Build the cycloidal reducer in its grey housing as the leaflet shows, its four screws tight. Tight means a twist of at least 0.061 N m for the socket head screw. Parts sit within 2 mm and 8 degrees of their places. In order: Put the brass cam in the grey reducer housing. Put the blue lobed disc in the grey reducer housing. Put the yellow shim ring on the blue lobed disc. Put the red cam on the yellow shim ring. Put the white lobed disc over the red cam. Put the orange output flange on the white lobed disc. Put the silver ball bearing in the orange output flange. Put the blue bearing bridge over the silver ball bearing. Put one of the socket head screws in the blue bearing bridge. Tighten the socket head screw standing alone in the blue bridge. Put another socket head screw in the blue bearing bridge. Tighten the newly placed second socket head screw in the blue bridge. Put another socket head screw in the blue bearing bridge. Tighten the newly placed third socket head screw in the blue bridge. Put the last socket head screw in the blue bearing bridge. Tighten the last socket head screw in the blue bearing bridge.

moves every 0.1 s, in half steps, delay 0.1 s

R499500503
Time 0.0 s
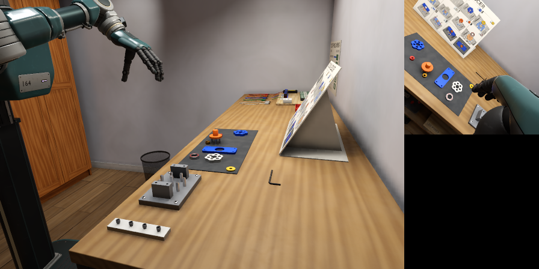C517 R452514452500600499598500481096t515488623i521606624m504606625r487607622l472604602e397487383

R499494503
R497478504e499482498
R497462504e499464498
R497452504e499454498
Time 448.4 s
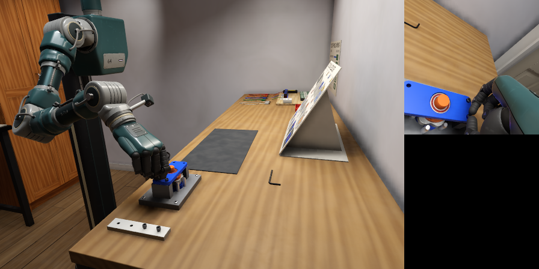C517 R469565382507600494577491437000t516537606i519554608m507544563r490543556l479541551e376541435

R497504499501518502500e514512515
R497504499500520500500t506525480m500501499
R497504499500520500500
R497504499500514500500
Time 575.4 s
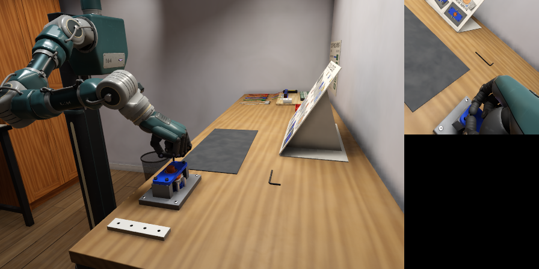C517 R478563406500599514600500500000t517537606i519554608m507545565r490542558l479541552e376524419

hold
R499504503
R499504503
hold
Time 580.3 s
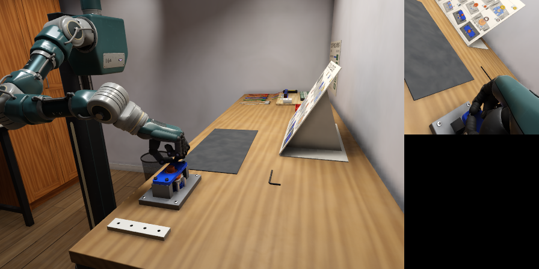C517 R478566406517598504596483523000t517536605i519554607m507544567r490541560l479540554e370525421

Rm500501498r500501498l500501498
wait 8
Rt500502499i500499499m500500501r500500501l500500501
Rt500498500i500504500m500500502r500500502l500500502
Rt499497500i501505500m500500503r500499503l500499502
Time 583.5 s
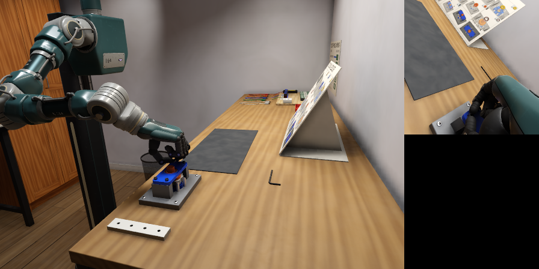C517 R478566406517599504596483523000t518535605i519557608m507544572r491541564l479540558e370525421

Rt494500500i505500500
Rt491501501i507497500
Rt492502501i506497500
Rt497503500i502496499
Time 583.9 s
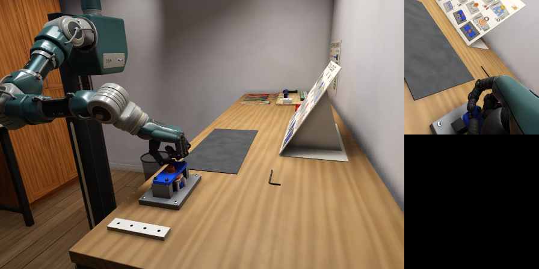C517 R478566406517599504596483523000t511535605i525557608m507544572r491541564l479540558e370525421

Rt502505499i498494498
Rt505507498i495493497
Rt506505499i496494498
hold
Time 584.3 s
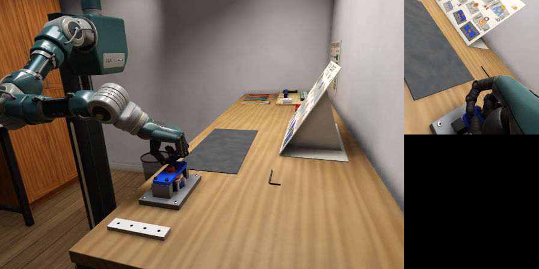C517 R478566406517599504596483523000t511540605i524552607m507544572r491541564l479540558e370525421

Ri498496498
Rt505503498
hold
Rt506504497i498496497
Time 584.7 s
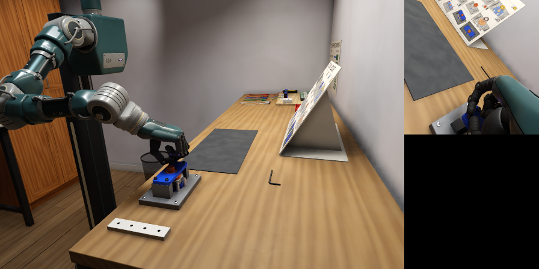C517 R479566406517598504596483523000t513539606i522553608m507544572r491541564l479540558e371525421

hold
Rt505504497i498496497
hold
Rt502499501i499500500
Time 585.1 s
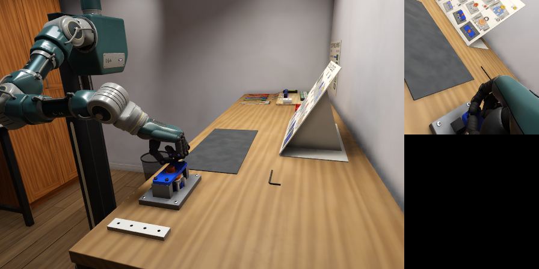C517 R478566406517599504596483523000t516538605i520554608m507544572r491541564l479540558e371525421

Rt501498500i499503500
Rt501497500i499505500
Rt500497500i501504500
Rt496499500i504501500
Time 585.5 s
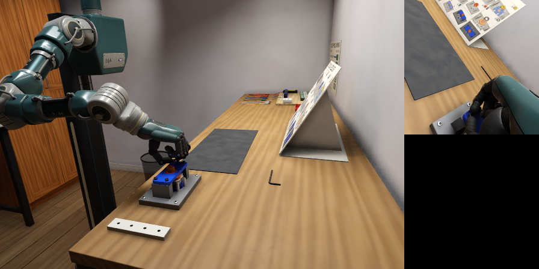C517 R478566406517599504596483523002t518535605i518558608m507545572r491541564l479540558e370525421

Rt493500500i507498499
Rt492502500i507497499
Rt495503500i504496499
Rt500505500i499495500
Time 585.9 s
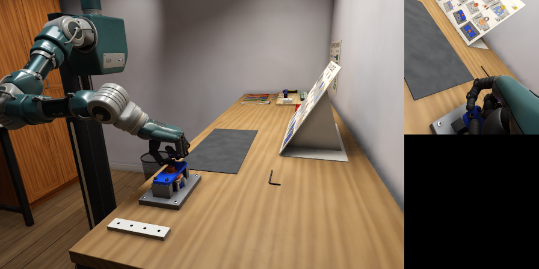C517 R478566406517599504596483523000t510535605i526556607m507544572r491541564l479540558e370525421

Rt504507499i496493499
Rt505507499i495493498
Rt505504499i497495498
hold
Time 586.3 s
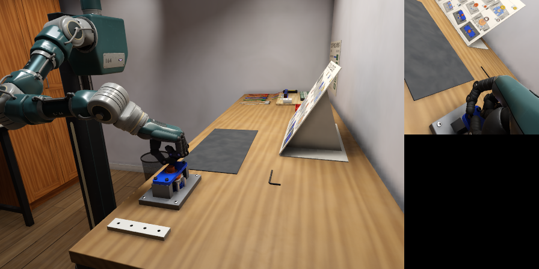C517 R479566406517598504596483523000t511540605i523552608m507544572r491541564l479540558e370525421

Rt505503498i498496497
Rt505503498
Rt506503498
Ri498496497
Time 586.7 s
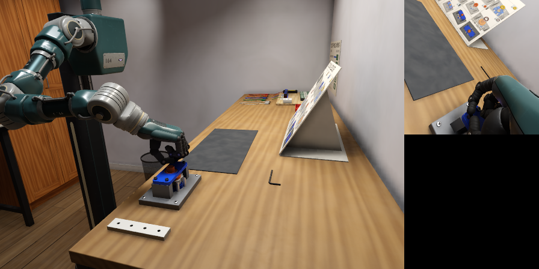C517 R479566406517598504596483523000t513539605i522553608m507544572r491541564l479540558e371525421

Rt506504498
Rt506504497
hold
Rt502497500i499502500
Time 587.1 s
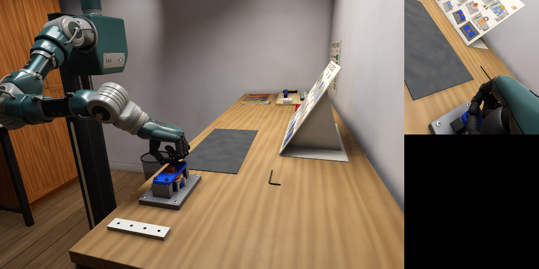C517 R479566405517598504596483523000t516538606i520554608m507544572r491541564l479540558e371525421

Rt502497500i499505500
Rt501497500
Rt497498500i502502500
Rt493500500i505499500
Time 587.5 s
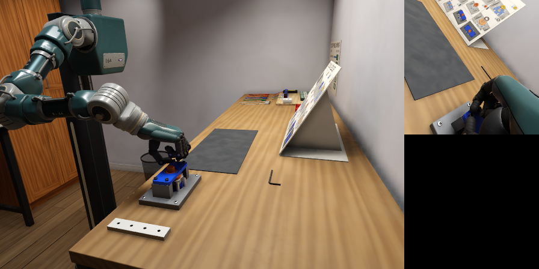C517 R478566406517599504596483523002t518534605i519558608m507544572r491541564l479540558e370525421

Rt491501500i507497500
Rt494502500
Rt499503500i502496499
Rt503506499i498494498
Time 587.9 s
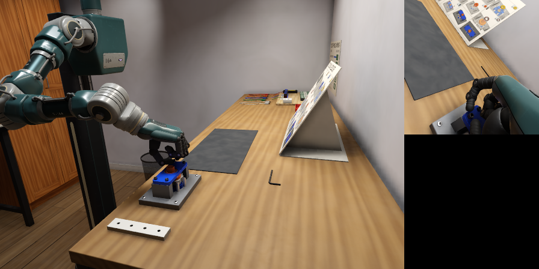C517 R478566406517599504596483523000t509536605i526556608m507544572r491541564l479540558e370525421

Rt505507498i496492497
Rt505505499
Ri497496498
Rt505503499
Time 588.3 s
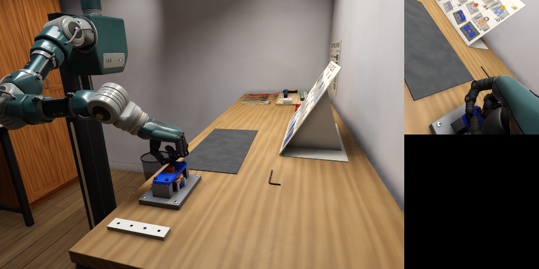C517 R479566406517598504596483523000t512539605i525552607m507544572r491541564l479540558e370525421

Ri497496497
Rt505504498i497496497
Rt506504497i497496497
Ri497495497
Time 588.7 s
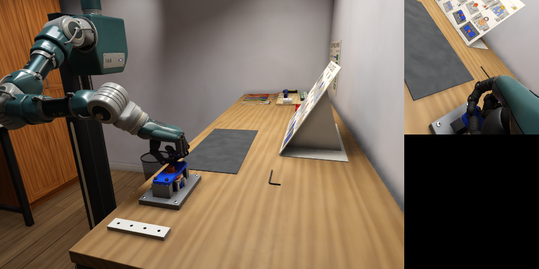C517 R479566406517598504596483523000t514538606i522553608m507544572r491541564l479540558e371525421

Rt505505497i498495497
hold
Rt502499500i500501500
Rt501497500i500504500
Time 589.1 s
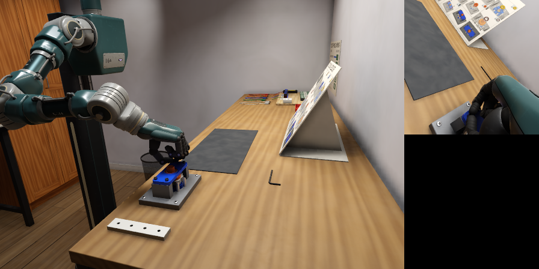C517 R478566406517598504596483523000t517537605i519554608m507544572r491541564l479540558e371525421

Rt501497500i500505500
Rt498498500i501503500
Rt495499500i504501500
Rt492501500i507498499
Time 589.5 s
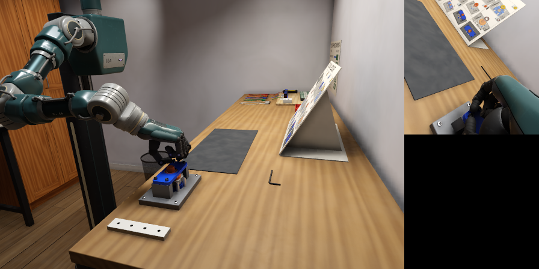C517 R478566406517599504596483523002t517534605i520559608m507544572r491541564l479540558e370525421

Rt492502500i507497499
Rt496503500i503496500
Rt501505499i499494499
Rt505507499i496493498
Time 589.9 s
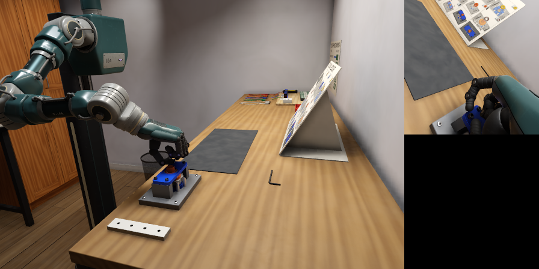C517 R478566406517599504596483523000t509537605i527555607m507544572r491541564l479540558e370525421

Rt505507498i495493497
Rt505503499i497496498
hold
Rt505503498i498496497
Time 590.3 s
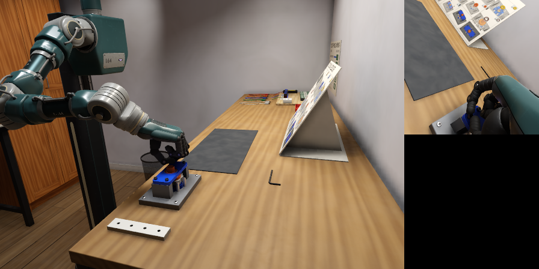C517 R479566406517598504596483523000t512540605i524553607m507544572r491541564l479540558e371525421

Rt505503498
Rt505503498i497496497
Rt506504498
hold
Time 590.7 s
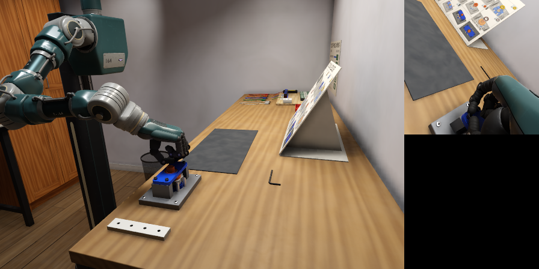C517 R479566406517598504596483523000t513538606i521553607m507544572r491541564l479540558e371525421

Rt506505497
Ri500496498
Rt504497500i499503501
Rt503496499i498506500
Rt501496500i500505500
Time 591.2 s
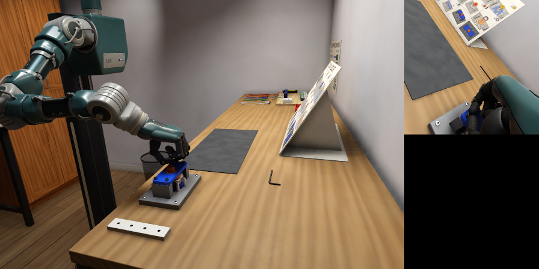C517 R479566405517598504596483523000t517537606i519554607m507544572r491541564l479540558e371525421

Rt497498500i503502500
Rt493500500i506499500
Rt491502500i507497500
Rt494503500i505496500
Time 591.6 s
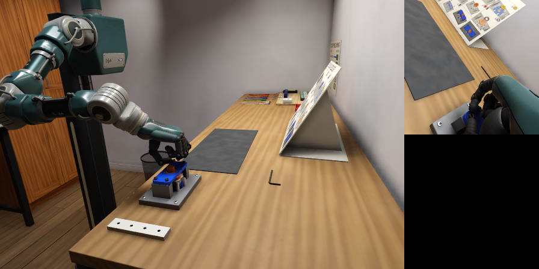C517 R478566406517599504596483523003t514534605i522558607m507544572r491541564l479540558e370525421

Rt499504500i501495499
Rt504506499i497493498
Rt505507498i495493497
Rt505504499i496495498
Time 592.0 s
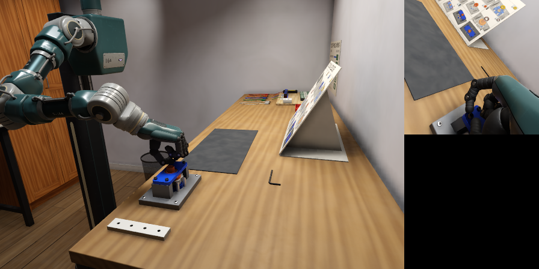C517 R478566406517599504596483523000t510539605i526552607m507544572r491541564l479540558e370525421

Ri497496498
Rt505503499
Rt505503498i498496497
Rt506503498
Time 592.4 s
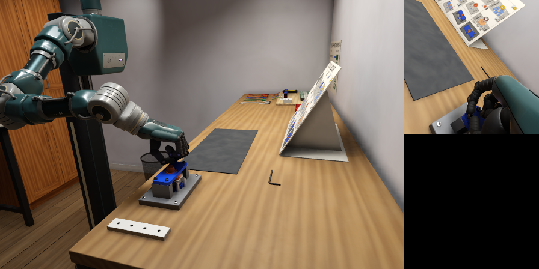C517 R479566406517598504596483523000t512539606i523553608m507544572r491541564l479540558e371525421

Ri498496497
Rt505504497i498495497
hold
Rt504505497
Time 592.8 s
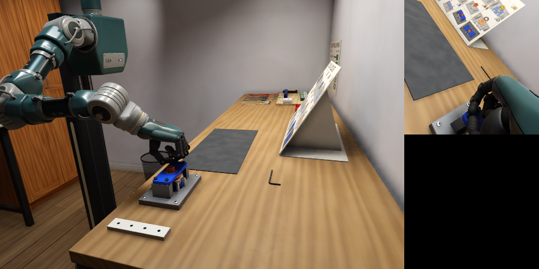C517 R478566406517598504596483523000t516538606i520554608m507544572r491541564l479540558e371525421

Rt502499500i500501500
Rt502497500i500505500
Rt501497500
Rt498498500i502503500
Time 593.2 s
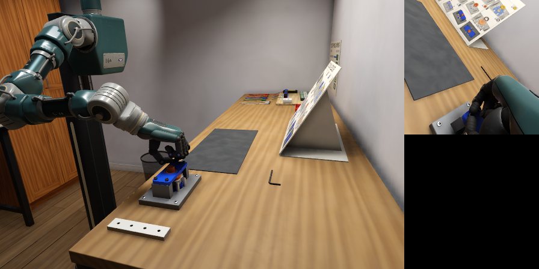C517 R478566406517599504596483523000t518536605i519556608m507545572r491541564l479540558e370525421

Rt494500500i505500500
Rt491501501i507498500
Rt492502501i506497500
Rt497503500i502496499
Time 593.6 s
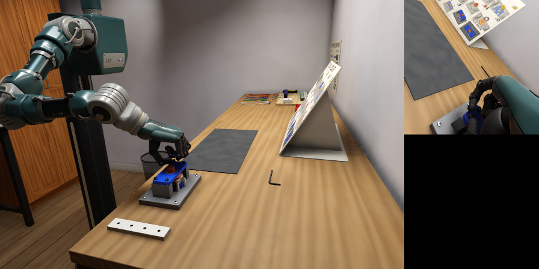C517 R478566406517599504596483523002t513535605i524558608m507544572r491541564l479540558e370525421

Rt502505499i498494498
Rt505507498i495492497
Rt506505499
hold
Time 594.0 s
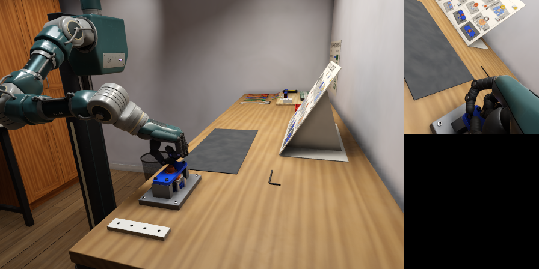C517 R478566406517599504596483523000t511540605i525552607m507544572r491541564l479540558e370525421

Ri498496498
Rt505503498
Ri497496497
Rt506503497
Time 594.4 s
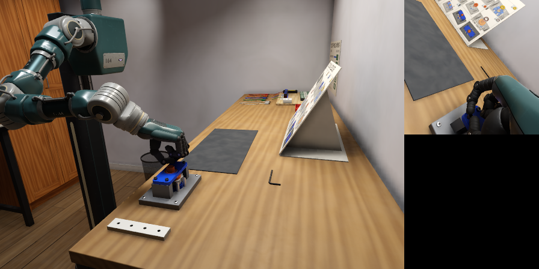C517 R479566406517598504596483523000t512539606i523553608m507544572r491541564l479540558e371525421

Ri497496497
Rt506505497
hold
Rt502499500i500501500
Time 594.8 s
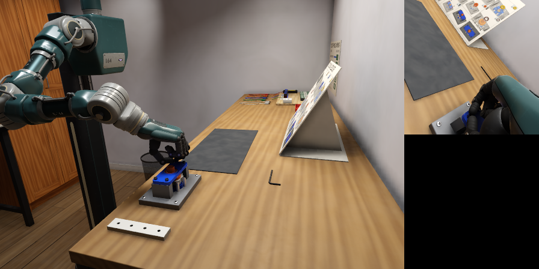C517 R479566406517599504596483523000t517537605i519554608m507544572r491541564l479540558e371525421

Rt501498500i500503500
Rt501497500i500505500
Rt499498500
Rt496499500i504501500
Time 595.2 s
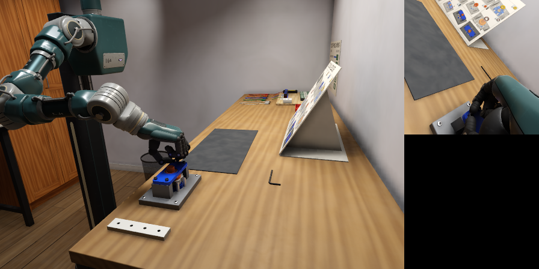C517 R478566406517599504596483523001t518535605i519557608m507545572r491541564l479540558e370525421

Rt492500500i507498500
Rt491501500i507497500
Rt495502500i504496500
Rt500504500i499495499
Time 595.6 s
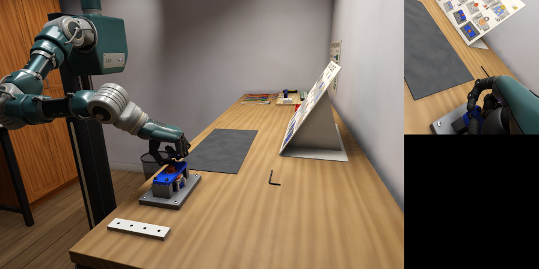C517 R478566406517599504596483523001t511535605i526557608m507545572r491541564l479540558e370525421

Rt504507499i496493498
Rt505508498i495493497
Rt505504499i497495498
Ri498496498
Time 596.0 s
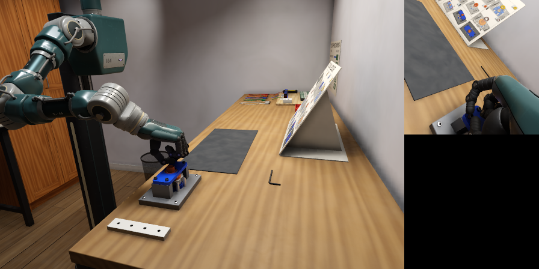C517 R479566406517598504596483523000t511540605i524552607m507545572r491541564l479540558e370525421

Rt505503498
Rt505503498i498496497
Rt505503497i497496497
Rt506504497
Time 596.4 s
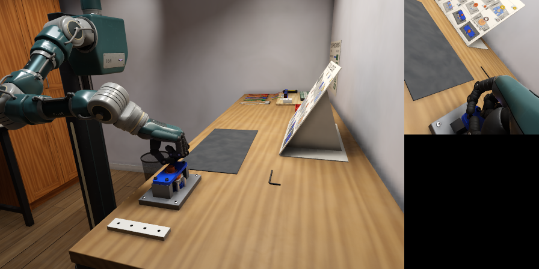C517 R479566406517598504596483523000t513539606i523553608m507545572r491541564l479540558e371525421

hold
Rt505505497
hold
Rt502498500i499502500
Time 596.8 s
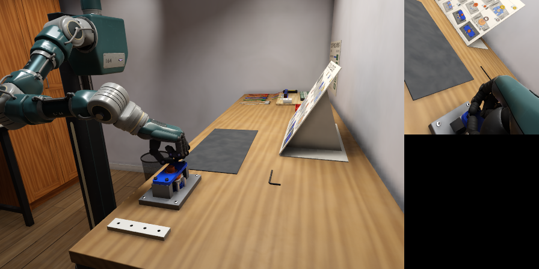C517 R479566405517598504596483523000t516537606i520554608m507545572r491541564l479540558e371525421

Rt502497500i498505500
Rt501497500i499505500
Rt498498500i503503500
Rt494500500i506500500
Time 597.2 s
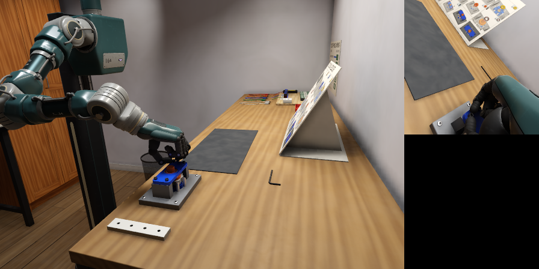C517 R478566406517599504596483523002t518535606i518558607m507545572r491541564l479540558e370525421

Rt491501500i507497500
Rt493502500i505496500
Rt498503499i501495499
Rt503506499i497494498
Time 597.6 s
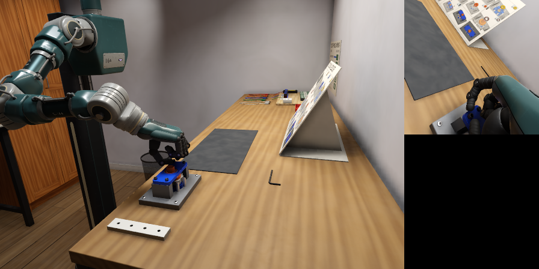C517 R478566406517599504596483523000t509535605i526556608m507545572r491541564l479540558e370525421

Rt505507498i495493497
Rt505505499
Rt505504499i498495498
Ri499496498
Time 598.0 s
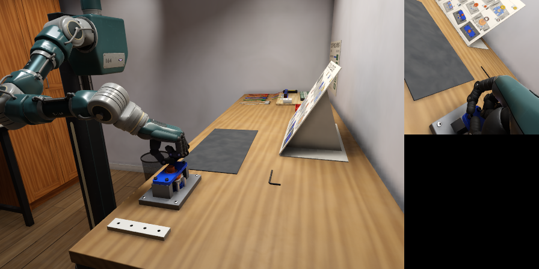C517 R479566406517598504596483523000t511539605i523553607m507545572r491541564l479540558e371525421

Rt505504498i498496498
Ri497496497
Rt506504497
hold
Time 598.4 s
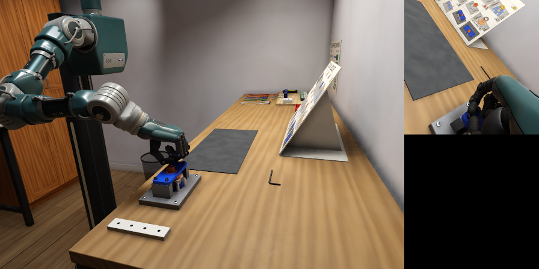C517 R479566406517598504596483523000t513539606i521554608m507545572r491541564l479540558e371525421

Rt506504497
hold
Rt502498500i499501500
Rt502497500i499504500
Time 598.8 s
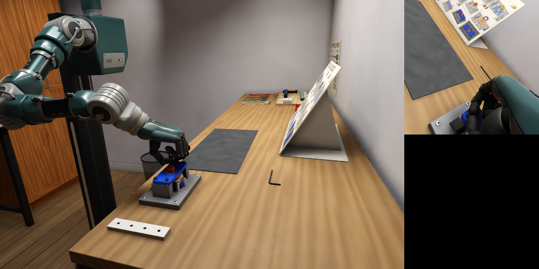C517 R479566405517598504596483523000t517538606i520554607m507545572r491541564l479540558e371525421

Rt502497500i499505500
Rt499498500i501503500
R501500502t495499500i504501500
Rt492501500i507498500
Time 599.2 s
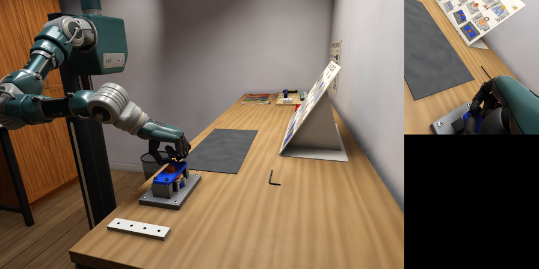C517 R478566406517599504596483523003t517534605i520558608m507545572r491541564l479540558e370525421

Rt492502500i507497500
Rt496503500i503496500
Rt501505500i499495499
Rt505507499i496493498
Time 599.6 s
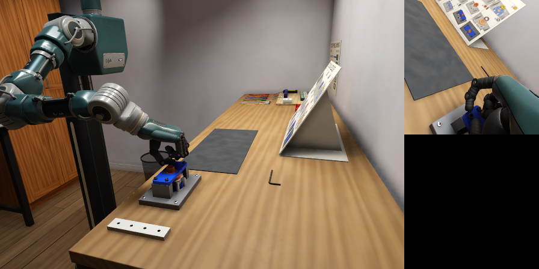C517 R479566406517599504596483523000t509537605i527555608m507545572r491541564l479540558e371525421

Rt505507498i495493497
Rt505503499i497495498
Ri498496498
Rt505503498
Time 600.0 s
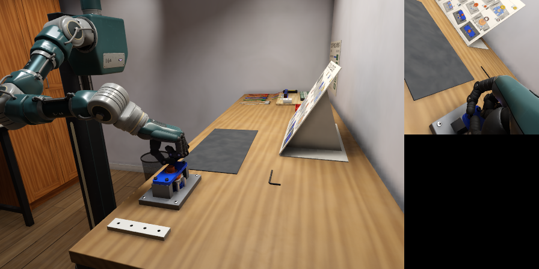C517 R479566406517598504596483523000t512540605i524552608m507545572r491541564l479540558e371525421

Rt505503498i497496497
Rt506503498
Ri497496497
Rt507504497
